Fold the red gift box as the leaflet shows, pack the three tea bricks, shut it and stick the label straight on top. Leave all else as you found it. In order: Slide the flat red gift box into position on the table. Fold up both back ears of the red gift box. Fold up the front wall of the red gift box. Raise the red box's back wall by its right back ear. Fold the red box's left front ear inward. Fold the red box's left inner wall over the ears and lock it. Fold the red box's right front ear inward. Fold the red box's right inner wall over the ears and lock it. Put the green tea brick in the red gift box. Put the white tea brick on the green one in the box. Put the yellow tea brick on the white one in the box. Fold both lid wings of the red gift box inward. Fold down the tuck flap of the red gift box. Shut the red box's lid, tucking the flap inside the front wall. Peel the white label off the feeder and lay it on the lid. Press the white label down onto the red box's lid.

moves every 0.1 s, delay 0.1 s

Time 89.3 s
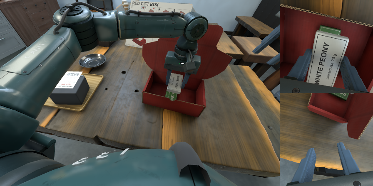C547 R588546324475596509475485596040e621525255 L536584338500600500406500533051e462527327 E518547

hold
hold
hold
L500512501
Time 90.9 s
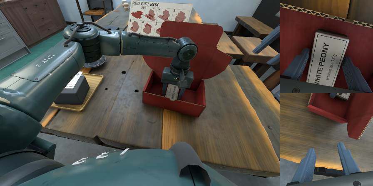C547 R588546324475596509475485596040e622525255 L536600338500600500405500532063e462536328 E518547

L499485500e498487499
L498460500
L491446501501499500500
L479447503500497500500
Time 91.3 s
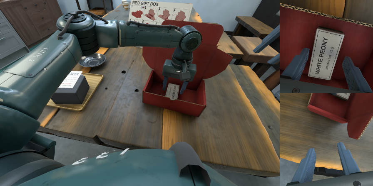C547 R588545324474596509475485596040e621525255 L534586338500600500405500532063e460528327 E518547

L463461508500495500500
L449480512500493500500e452489501
L441494514499491501500e446497499
L438499514499491501500e444500495
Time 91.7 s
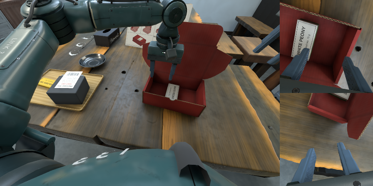C547 R588546324474596509475485596040e622525255 L515576343501600500403500522063e441523327 E518547

L438499514500490500500e443501490
L438498513500488500500
R500500500 L437499512499485501500
L437499510499482501500
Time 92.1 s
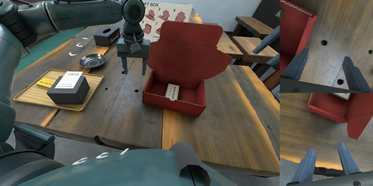C547 R588546324474596509475485596040e622525255 L488575348501600500400501505063e417525322 E518547

L437499509500480501500
L438499508500478500500
L438499507500478500500e459506471
L438499507500477501500e463506470
